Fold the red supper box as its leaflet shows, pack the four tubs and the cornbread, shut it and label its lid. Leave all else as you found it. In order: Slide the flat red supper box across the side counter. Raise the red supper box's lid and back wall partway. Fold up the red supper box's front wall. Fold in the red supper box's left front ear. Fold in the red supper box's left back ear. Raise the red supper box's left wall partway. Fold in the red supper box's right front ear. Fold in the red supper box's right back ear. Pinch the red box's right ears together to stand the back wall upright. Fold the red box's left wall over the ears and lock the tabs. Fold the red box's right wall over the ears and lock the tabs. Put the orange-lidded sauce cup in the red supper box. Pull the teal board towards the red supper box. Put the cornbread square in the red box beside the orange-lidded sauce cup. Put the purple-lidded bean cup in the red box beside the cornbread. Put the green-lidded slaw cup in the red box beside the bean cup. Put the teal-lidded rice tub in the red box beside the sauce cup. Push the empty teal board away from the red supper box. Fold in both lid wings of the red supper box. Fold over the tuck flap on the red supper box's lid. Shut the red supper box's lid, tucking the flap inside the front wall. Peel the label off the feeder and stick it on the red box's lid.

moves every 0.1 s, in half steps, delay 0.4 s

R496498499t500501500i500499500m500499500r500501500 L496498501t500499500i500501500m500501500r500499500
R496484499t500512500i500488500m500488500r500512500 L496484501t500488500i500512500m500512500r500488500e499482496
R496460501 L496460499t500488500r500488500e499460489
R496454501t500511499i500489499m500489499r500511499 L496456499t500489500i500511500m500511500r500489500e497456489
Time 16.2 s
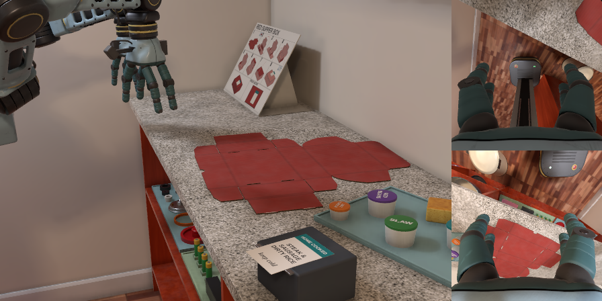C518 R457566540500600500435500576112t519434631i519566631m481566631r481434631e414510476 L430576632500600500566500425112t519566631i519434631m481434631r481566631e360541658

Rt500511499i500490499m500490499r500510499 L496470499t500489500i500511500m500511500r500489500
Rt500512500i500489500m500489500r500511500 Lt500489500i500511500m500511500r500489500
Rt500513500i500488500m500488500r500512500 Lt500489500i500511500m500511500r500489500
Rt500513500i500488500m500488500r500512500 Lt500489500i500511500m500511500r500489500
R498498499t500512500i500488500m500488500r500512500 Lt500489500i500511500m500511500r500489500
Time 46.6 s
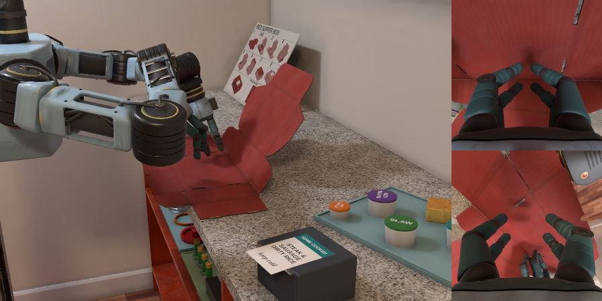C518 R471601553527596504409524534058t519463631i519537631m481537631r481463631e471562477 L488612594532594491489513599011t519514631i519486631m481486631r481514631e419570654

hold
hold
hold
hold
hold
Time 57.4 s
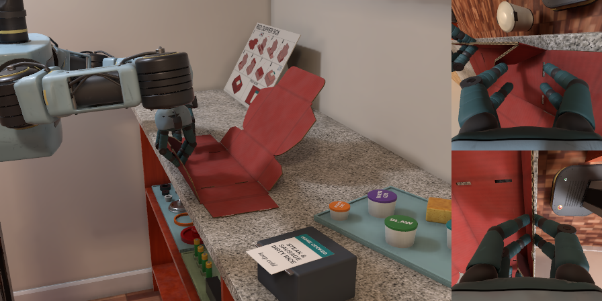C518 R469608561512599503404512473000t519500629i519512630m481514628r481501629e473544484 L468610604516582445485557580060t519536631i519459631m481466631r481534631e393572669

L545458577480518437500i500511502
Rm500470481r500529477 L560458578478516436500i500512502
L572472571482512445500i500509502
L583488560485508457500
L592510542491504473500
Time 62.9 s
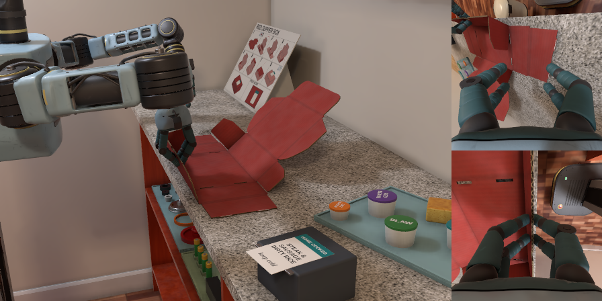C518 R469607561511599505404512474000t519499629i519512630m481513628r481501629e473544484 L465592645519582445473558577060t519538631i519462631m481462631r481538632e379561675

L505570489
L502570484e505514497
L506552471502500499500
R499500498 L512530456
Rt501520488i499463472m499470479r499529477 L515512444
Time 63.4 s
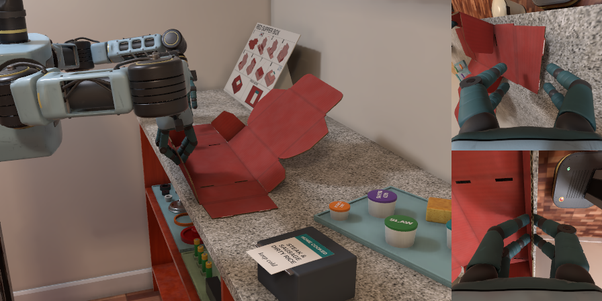C518 R470605559509598515404512475000t519499629i519511630m481513628r481501629e471545476 L466601644517582445475558578060t519538631i519462631m481462631r481538632e381563674

L515502444
L509498461
L504492478
R498504501498500501500 L505466483
R497508503492500498500 L506434477
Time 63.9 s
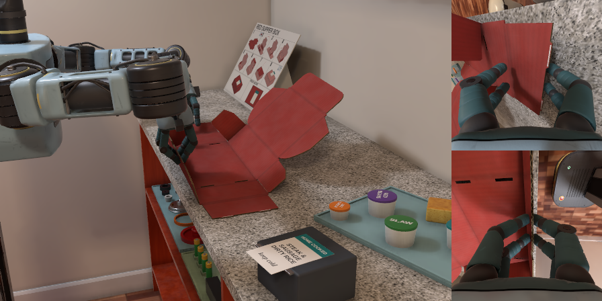C518 R470605559509598515404512475000t519499629i519511630m481513628r481501629e471545475 L469611636517582445476557578060t519538631i519462631m481462631r481538632e383566673

R496510507488500497500e508490533 L510416463r500501499
R496508507488500497500 L513416454
R494508507488500497500 L515422444
R494510507488500497500 L518428434
L520438425r500499500
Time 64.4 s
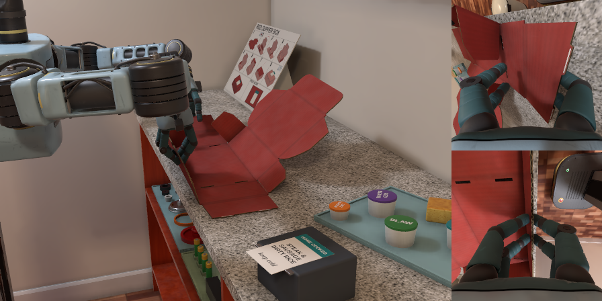C518 R470606560509599512404512475000t519499629i519511630m481513628r481501629e471545477 L471603630517582445476557578060t519538631i519462631m481462631r481538632e386566673

L523448417e560490479
L526462412e561492475
L526472414e559494473
L517484438e541496480
hold
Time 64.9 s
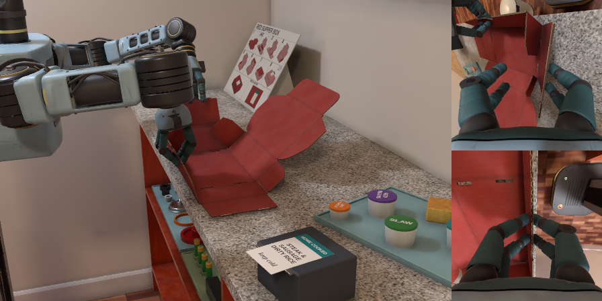C518 R469608561512599504404512474000t519499630i519511630m481513628r481501629e473543484 L475587616517582446476557578061t519539631i519462631m481462631r481539631e395564671

Lr500498501
L495498505
L481504538t500498500
L467506570t500499500r500498500
L445478564
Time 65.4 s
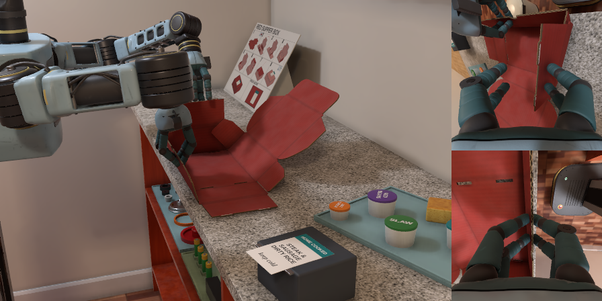C518 R469608561512599504404512474000t519499630i519511630m481513628r481501629e473543484 L479583603517582446476557578061t519539631i519462631m481462631r481539631e405562666

L435446534
L450448509
Lr500500499
L493492496r500501500
Lr500501500
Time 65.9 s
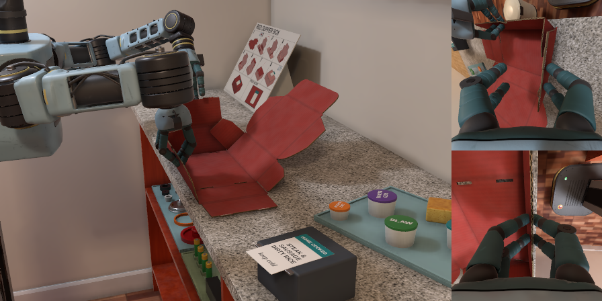C518 R469608561512599504404512474000t519499630i519511630m481513628r481501629e473543484 L473581613518582445476558578060t519538631i519462631m481462631r481538631e398562670

hold
hold
Rt500521486i500464473
hold
L497496497
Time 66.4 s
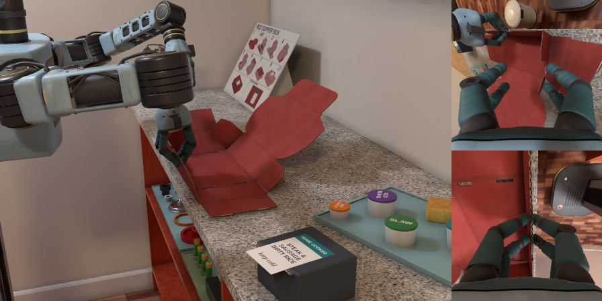C518 R469608561512599504404512474000t519499630i519511630m481513628r481501629e473543484 L468576613517582445476557578060t519538631i519462631m481462631r481538631e394560672

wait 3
Rt500516491i500471482m500476486r500523485 L492506490512526493500t500494500i500506500m500506500r500494500
Rt500506497i500489495m500491496r500508495 L489512480525552486500t500488500i500512500m500512500r500488500
Rt500499500i500501500m500501500r500499500 L485516471534572482500t500489500i500512500m500512500r500488500
Rt500497500i500503500m500503500r500497500 L484516469536576481500t500493499i500511498m500511498r500489498e554488477
Rt500495500i500504500m500504500r500495500 L483516471538576481500t500497500i500504500m500504500r500496500
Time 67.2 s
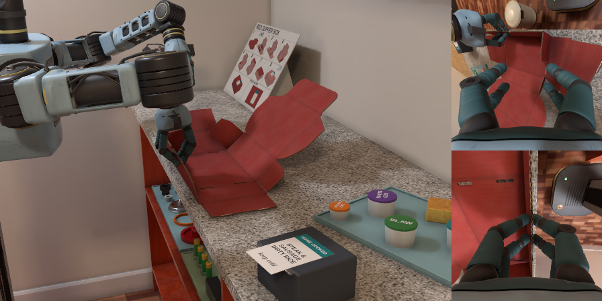C518 R469608561512599504404512474000t519499629i519511630m481513628r481501629e473543484 L468576613517582445476557578060t519538631i519462631m481462631r481538631e394559672

R499496498t500487500i500507500m500509501r500485500 L481516470538574481500t500492498i500512497m500512497r500488497
R496472499t500488501i500507500m500510502r500486501 L482516468538576481500t500500501i500499501m500499501r500501501
R493448496500502500500m500507502r500490501 L482518468536576481500t500502501
R492434483505512505500i500501501m500500502r500496501 L480518466536576481500i500495501m500495501
R492438469511524513500m500495501 L479522461536574481500t500501500e535476476
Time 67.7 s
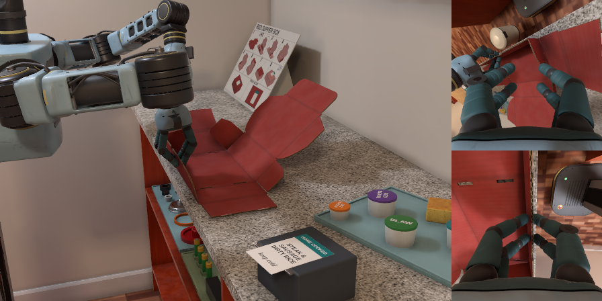C518 R469608561511599503404512474003t519496630i519515630m481517629r481497629e473544484 L465580608504592461525537589034t519526631i519475631m481475631r481525630e403558668

R495456449518542524500i500496500m500492500e480498420 L482528454536574481500r500501500e537472477
R499476435525556532500i500495500m500493500 L484532446534570482500e539480469
R502490426528566535500 L488536439526554486500
R502496424529568537500 L491540433517536492500
R502496426529568537500 L496542432507518496500
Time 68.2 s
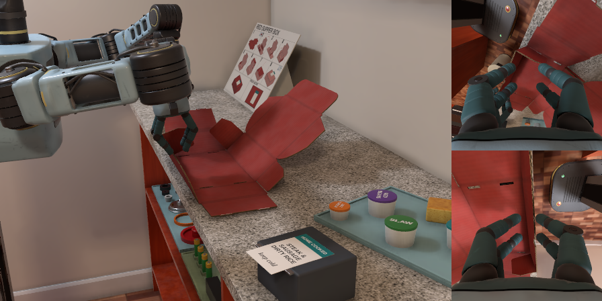C518 R468598559509599506402510481021t519484631i519521631m481523631r481484631e471540480 L461584602503599487576506564034t519525631i519475631m481475631r481525631e412556663

R500496425529568537500 L496540437
R498498425527568536500 L499528458
R498502425527566536500
R493520426524560533500 L497502495
R489540427521550529500 L498500501500500500500
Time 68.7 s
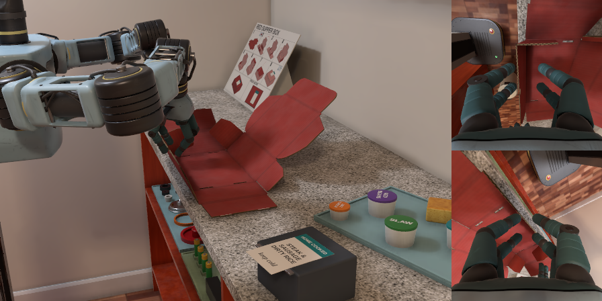C518 R468594544491596528405484528016t519484631i519516631m481517631r481484631e461546454 L459593588511599503595488530034t519525631i519475631m481475631r481525631e422555654

R482562435514532518500
R481572449506516508500
R483554471
R491526487
hold
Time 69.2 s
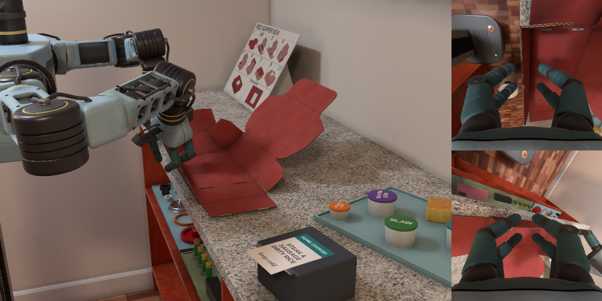C518 R467597527487584553436452561016t519484631i519516631m481516631r481484631e436552432 L459597583511599503595488529034t519525631i519475631m481475631r481525631e425557651

hold
R498498501500500500500
hold
hold
hold
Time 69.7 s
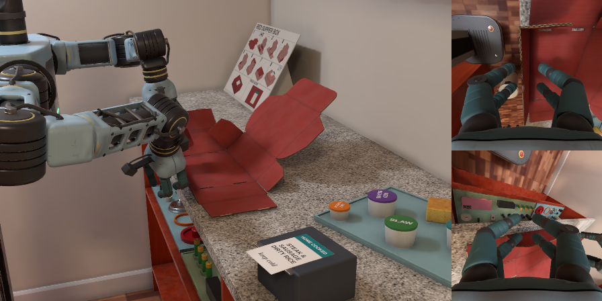C518 R465607520488582556443448563016t519484631i519516631m481516631r481484631e426553428 L459597583511599504595488529034t519525631i519475631m481475631r481525631e425557650

R497498503 L497500503
R496498505
L497500503
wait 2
L494514500t500495500i500505500m500505500r500495500
L492530500500498500500
L492542500t500495500i500505500m500505500r500495500
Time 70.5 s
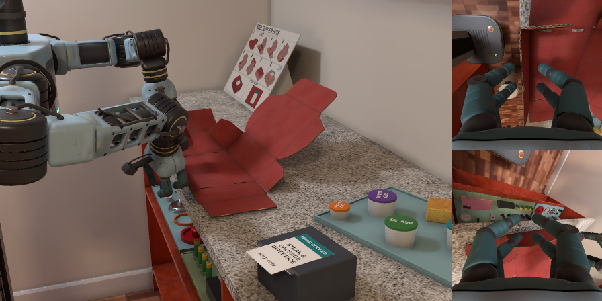C518 R465607521488582556443448563016t519484631i519516631m481516631r481484631e427553428 L459597583511599504595488529034t519525631i519475631m481475631r481525631e425557651

L496540501t500495500i500505500m500505500r500495500
L499540502t500495500i500505500m500505500r500495500
L501536502t500495500i500505500m500505500r500495500
L503524503t500495500i500505500m500505500r500495500
L503510503t500495500i500505500m500505500r500495500
L503500503t500495500i500505500m500505500r500495500
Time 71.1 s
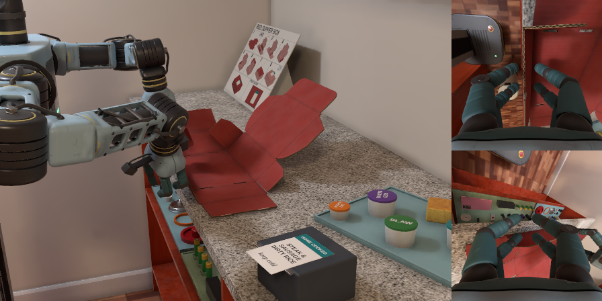C518 R465607521488582556443448563016t519484631i519516631m481516631r481484631e427553428 L458603583511599504595488530023t519519631i519480631m481480631r481520631e424560651

L503498503t500495500i500505500m500505500r500495500
Lt500495500i500505500m500505500r500495500
R498502506 L503498503t500495500i500505500m500505500r500495500
R504518524 L503496503t500499500i500503500m500501500r500495500
R509534544 L503496503t500494497i500508496m500508496r500492496
